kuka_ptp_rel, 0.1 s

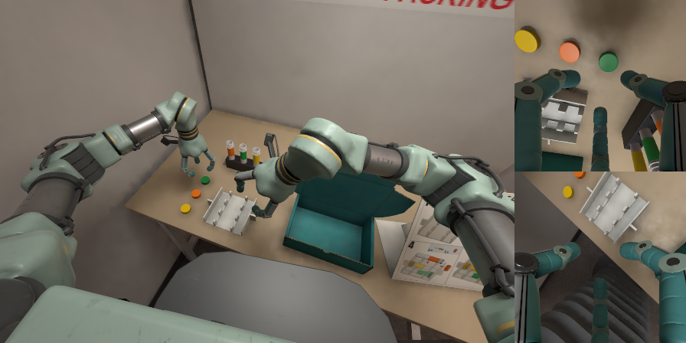R joints 73 17 -74 127 -143 100 -12, 377 79 243, 14 48 -87, -3 -87 -48, 51, tips 0 -34 147, 29 17 146, -29 17 146. L joints 63 44 -66 83 -146 113 33, 545 317 106, -1 0 -100, 82 58 -1, 52, tips 0 34 147, 29 -17 147, -29 -17 147. Torso joints 435. Base. Camera 102 16 666, 63 12 -77, 19 -98 0

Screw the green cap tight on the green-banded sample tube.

R: PTP_REL {A1 1.99, A2 0.42, A3 -2.24, A4 -0.19, A5 1.67, A6 -3.11, A7 -9.35}
R: GRIP(51.4)
L: PTP_REL {A1 -0.58, A2 -0.78, A3 -0.25, A4 -2.13, A5 0.39, A6 -1.73, A7 -1.89}
L: GRIP(52.5)
